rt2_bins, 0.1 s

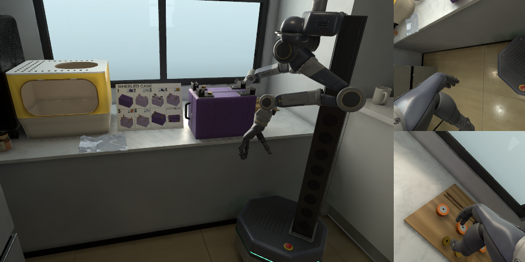R 539 -508 777, 0 0 -100, 82 -58 0, 42, tips 15 18 124, 24 75 125, 6 75 125, -10 40 66, -21 39 59. L 128 305 813, -44 26 -86, -90 -4 44, 96, tips 15 12 123, 21 -106 124, 4 -106 125, -13 -107 122, -28 -104 102. Base. Camera -150 1357 1392, 44 -80 -41, -87 -50 3

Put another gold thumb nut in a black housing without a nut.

0 116 118 120 128 128 127 145 128 128 128 128 128 128 128 128 128 128 128 128 128 128 128 128 128 128 128 128 128 0 128 128 128 128 128 128 128 128 128 128 128 128 128 128 128 128 128 128
